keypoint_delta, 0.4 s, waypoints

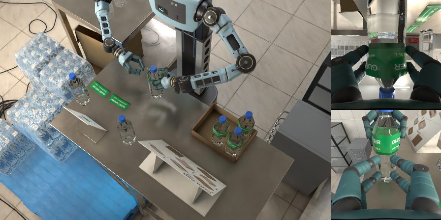R -221 1670 1143, 77 26 -58, -60 0 -80, 16, tips 18 -16 131, 19 15 131, -19 16 131, -19 -16 131. L -129 1657 1078, -69 50 53, -61 0 -80, 65, tips 19 42 131, 19 -39 131, -19 -41 131, -19 48 131. Base. Camera 1840, -4 88 47, 100 5 0

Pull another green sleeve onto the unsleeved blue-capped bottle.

R500500500503500504497500497t500500500i500500500m500501500r500499500 L499508500510499514491499489t500488500i500517498m500518498r500480499 B500500500
